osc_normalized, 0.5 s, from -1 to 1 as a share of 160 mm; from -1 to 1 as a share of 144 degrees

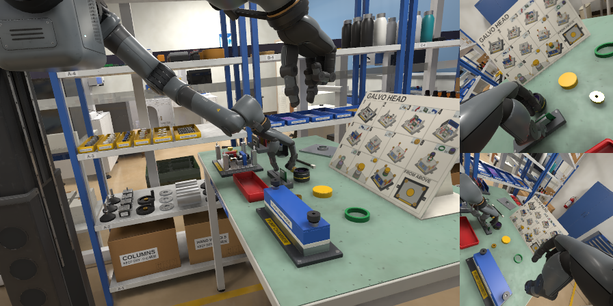R 537 -299 321, -1 0 -100, 90 43 -1, 23, tips 17 19 124, 26 73 125, 6 44 75, -13 40 67. L 617 41 67, -1 -1 -100, -100 -4 1, 26, tips 17 -25 123, 25 -68 125, 6 -68 125, -13 -40 67. Base. Camera 302 -794 377, 17 95 -28, 98 -20 -8

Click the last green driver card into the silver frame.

[0.000, 0.000, 0.000, 0.000, 0.000, 0.000, 0.53, 0.000, 0.000, 0.000, 0.000, 0.000, 0.000, 0.000, 0.000, 0.000, 0.000, 0.000, 0.000, 0.003, 0.001, -0.061, 0.000, 0.000, 0.000, 0.51, 0.000, -0.014, 0.006, 0.002, 0.019, 0.000, 0.000, 0.022, 0.000, 0.000, 0.000, 0.000, 0.000, 0.000, 0.000]
